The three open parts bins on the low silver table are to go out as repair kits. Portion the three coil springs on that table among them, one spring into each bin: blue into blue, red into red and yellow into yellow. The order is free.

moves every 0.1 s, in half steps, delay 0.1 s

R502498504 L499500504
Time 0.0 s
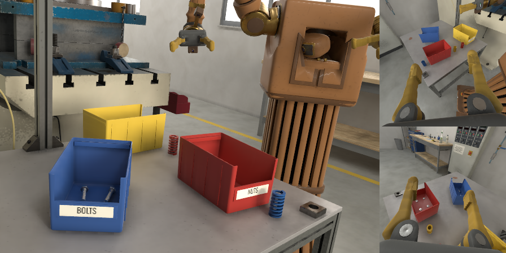C516 R504522530499518402401513503100e514437581 L623510516409538486479485597100e728449563

R498502506 L499502504
R498512506e505516486 L499510504e479512477
R496524505e505530486 L499524504e478526479
R499540504e505546486 L500540503e478540479
R499552504e501558486 L500554503e481554476
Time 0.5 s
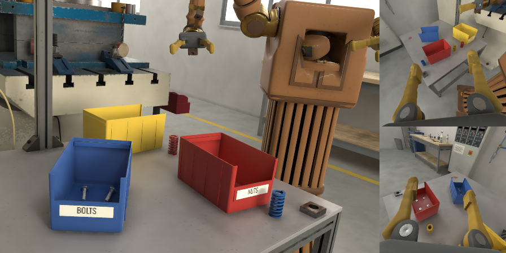C516 R504524530499518402401512503100e513439581 L623513516409538486479485597100e728451562

R499562504e495566484 L500562503e483562473
R499560504e497564483 L500560503e482560474
R499556504e502560484 L499554504e481556476
R499550504e505556486 L500550503e480552480
R499548504e507554488 L499548504e479550482
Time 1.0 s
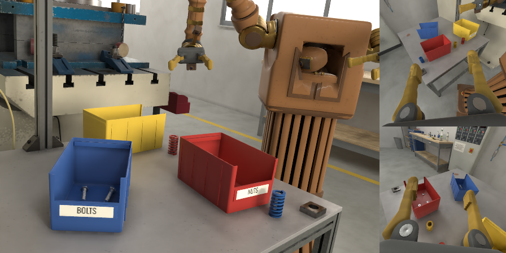C516 R504537530499518402401512503100e512451580 L623525516409538486479485597100e728463561

R499548504e507554488 L500550503e480550480
R499548504e507552488 L499548504e479548482
R499548504e507554488 L500550503e480550480
R499550504e507556488 L500550503e480550480
R499552504e505558486 L500552503e480552480
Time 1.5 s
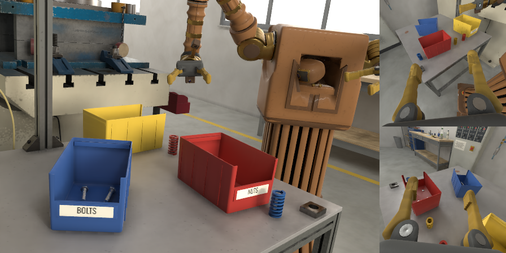C516 R504548530499518402401512503100e512464581 L623537516409538486479485597100e728476561

R499552504e505556486 L499550504e480552480
R499550504e506556489 L499550504e480550480
R499550504e504556488 L499550504e480552480
R499548504e506554489 L500550503e480550480
R499544504e510550490 L500544503e480546483
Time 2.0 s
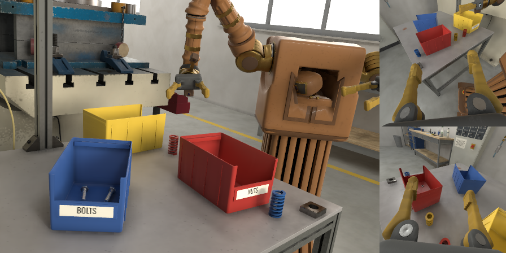C516 R504558530499518402401512503100e512472581 L623547516409538486479485597100e728484561

R499534504e517540490 L500534503e477538488
R499520504e516528492 L499520504e477524488
Re513514489
hold
hold
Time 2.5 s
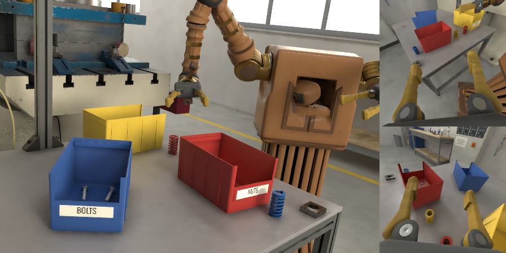C516 R504564530499518402401512503100e514479581 L623552516409538486479485597100e727491563

E560500
hold
hold
hold
hold
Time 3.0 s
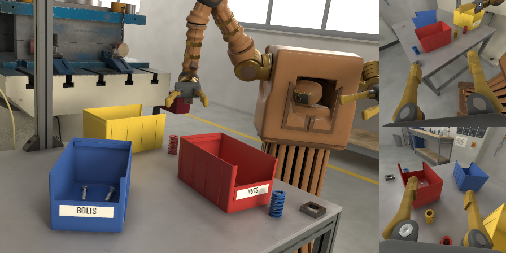C516 R504564530499518402401512503100e514479581 L623553516409538486479485597100e727491562

hold
R478516487514502501470
R460530474528504502500
R464540468540506502500
R483540478545506503500
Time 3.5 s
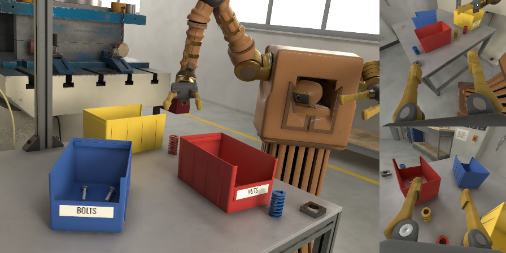C516 R500567527498527404401512505075e516479579 L623553516409538486479485597100e727491562

R502540487549506502500
R513538494551506503500e601484445
R517536498551508503500e604490445
R523536501549508504500
R527536506549508504500
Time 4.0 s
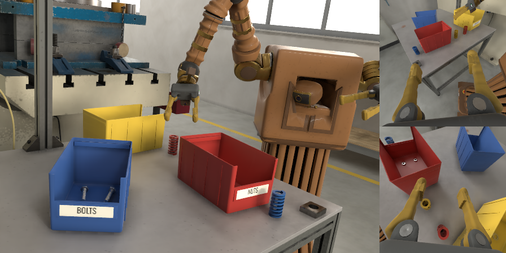C516 R501576523493562422401507514070e536473570 L623553516409538486479485597100e727491562

R532538512549506504500
R543542524547506501500
R548544533540504502500
R537532529527502500500
R519518518
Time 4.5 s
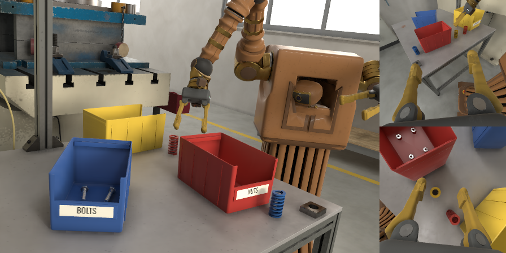C516 R510585527489583445402500519070e552473566 L623553516409538486479485597100e727491562

R505506509506500500500
hold
R500500503500500500500
hold
R500514500
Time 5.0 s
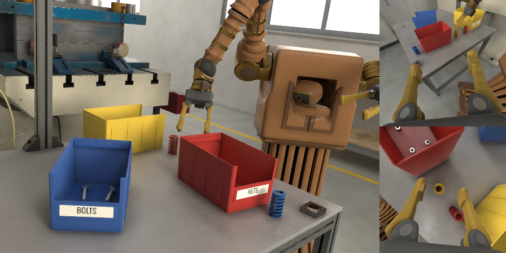C516 R510586528489584447402500519070e552473565 L623553516409538486479485597100e727491562

R499542499
R500564497
R501572501500498500500
R504562504
R504548507
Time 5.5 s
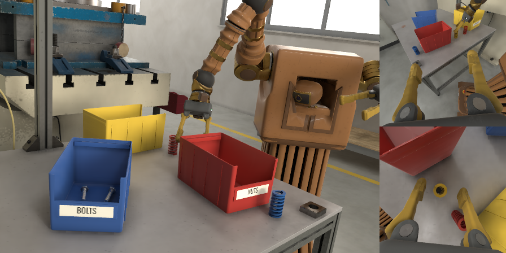C516 R510596527490584447402500519070e550480557 L623553516409538486479485597100e727491562

R502534506e504546462
R501526504
R500516503
hold
hold
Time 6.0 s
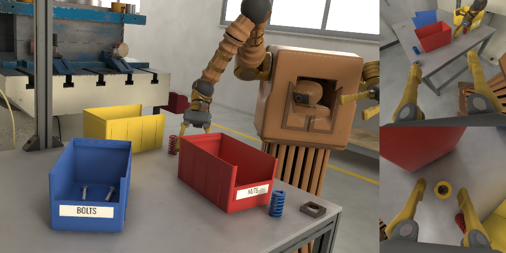C516 R511602527490584446402500519070e549488550 L623553516409538486479485597100e727491562

hold
R500500503500500500460
R500500503500500500460
R500500503500500500460
R501498504500500500460
R501498504500500500465
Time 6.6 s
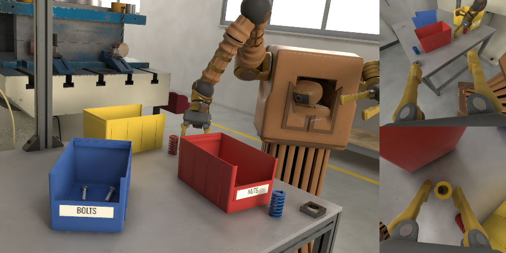C516 R511603527490584446402500519029e549489550 L623553516409538486479485597100e727491562

hold
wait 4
R500498506
R498498507
hold
hold
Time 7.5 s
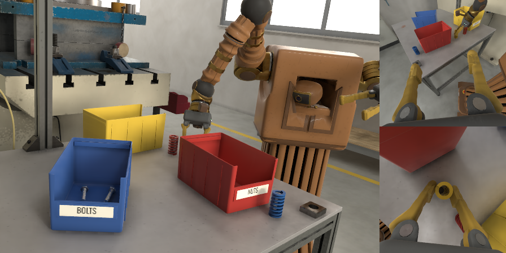C516 R511603527490584446402500519029e549488550 L623553516409538486479485597100e727491562

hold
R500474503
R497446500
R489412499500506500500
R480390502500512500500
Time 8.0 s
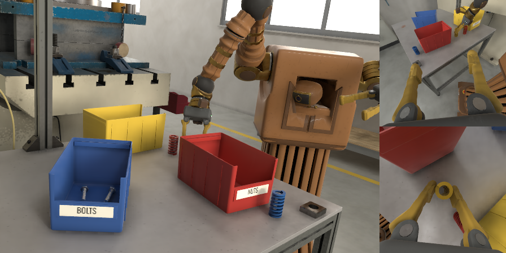C516 R510596527490584447402500519029e550482556 L623553516409538486479485597100e727491562

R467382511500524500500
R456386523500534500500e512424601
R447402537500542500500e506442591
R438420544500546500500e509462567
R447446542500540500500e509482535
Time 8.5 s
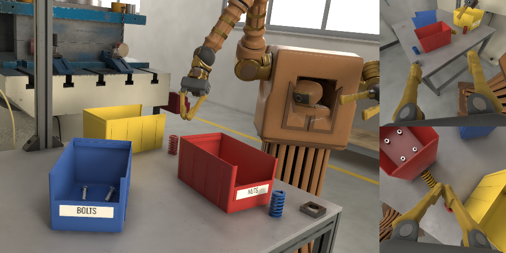C516 R503575530479584450408501539000e553466576 L623553516409538486479485597100e727491562

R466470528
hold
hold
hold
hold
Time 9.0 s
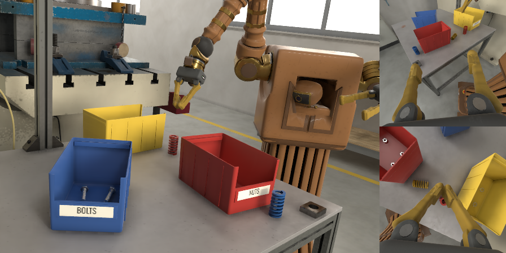C516 R497569535472584453414500552000e555463583 L623553516409538486479485597100e727491562

R506512500500486500540
R511524498500470500540
R514534495500458500540
R514534495501454501540 L498500504
R513530497501454501537
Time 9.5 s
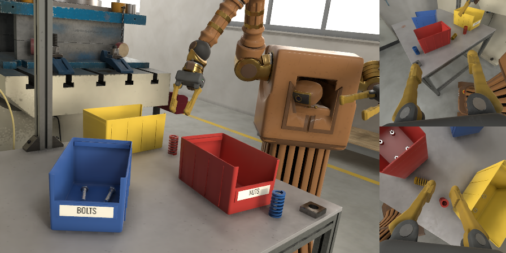C516 R499573533480584449407500537043e551464581 L623553516409538486479485597100e727491562

R513528497501454501500
R511526498503454500500
R511524498503454500500
R510524499503456500500e459530466
R510524499500456500500e462532464
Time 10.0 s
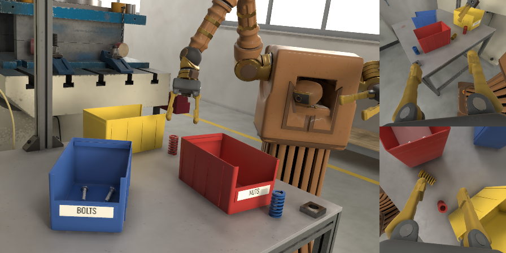C516 R502580532499585447400499500069e539468578 L623553516409538486479485597100e727492562

R511524501500454500500
R513524499501454501500
R513522499503454500500
R511522498503454500500
R510524499503454500500
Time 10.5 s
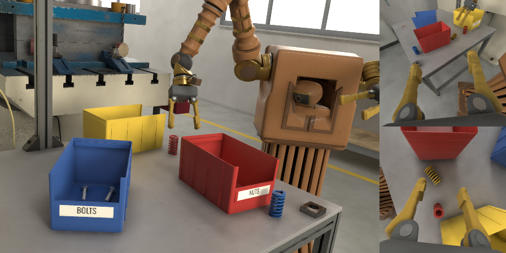C516 R504585531517586451406500467069e532472575 L623553516409538486479485597100e727492562

R510526499501454501500
R513528499501456501500
R513528499500456500500
R514534498500458500500
R513536497500462500500
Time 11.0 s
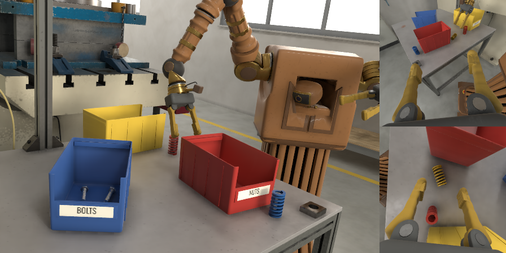C516 R507590530530586459419499441069e527477571 L623553516409538486479485597100e727492562

R511528498501476501500e496540453
Re506528462
hold
R500498503500500500500
hold
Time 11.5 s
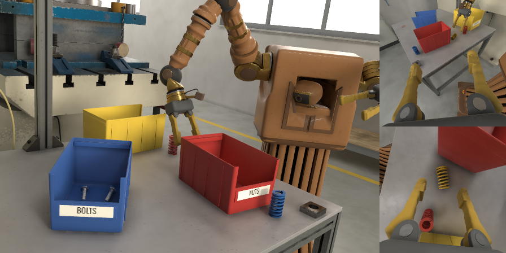C516 R508595529535587464428500430069e525481567 L623553516409538486479485597100e727492562

hold
R513532491
R527562479
R533574474
R527562476
